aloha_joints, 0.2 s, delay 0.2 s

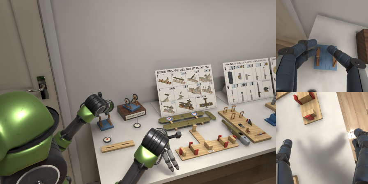R joints 24 10 129 32 -86 125, 562 -380 84, 45 -24 -86, -77 -60 -24, 126, tips 0 -75 146, 12 74 147, -12 74 147. L joints -32 25 104 -33 -82 153, 635 66 99, 36 60 -71, 85 -52 -1, 22, tips 0 20 145, 12 -19 147, -12 -19 147. Torso joints 449. Base. Camera -68 -562 728, 77 43 -47, 49 -87 2
[-0.550, 0.444, 1.821, -0.579, -1.427, 2.667, 0.17, 0.000, 0.020, 0.145, 0.012, -0.019, 0.147, -0.012, -0.019, 0.147, 0.426, 0.179, 2.244, 0.560, -1.507, 2.175, 1.00, 0.000, -0.075, 0.146, 0.012, 0.074, 0.147, -0.012, 0.074, 0.147, 0.449, 0.000, 0.000, 0.000]

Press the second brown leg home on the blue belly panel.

[-0.547, 0.445, 1.774, -0.579, -1.386, 2.689, 0.17, 0.000, 0.019, 0.145, 0.012, -0.019, 0.147, -0.012, -0.018, 0.147, 0.425, 0.180, 2.243, 0.559, -1.506, 2.175, 1.00, 0.000, -0.075, 0.146, 0.012, 0.074, 0.147, -0.012, 0.074, 0.147, 0.449, 0.000, 0.000, 0.000]
